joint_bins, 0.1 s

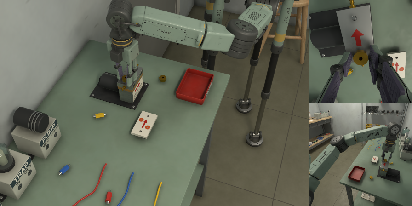R joints 20 106 79 73 77 105 116, 539 -496 119, 0 0 -100, 52 85 0, 33. Torso joints 589. Base. Camera 1483 -398 1057, -66 0 -75, 1 100 -2

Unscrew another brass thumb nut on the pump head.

128 126 126 129 130 129 173 69 128 128 128 128
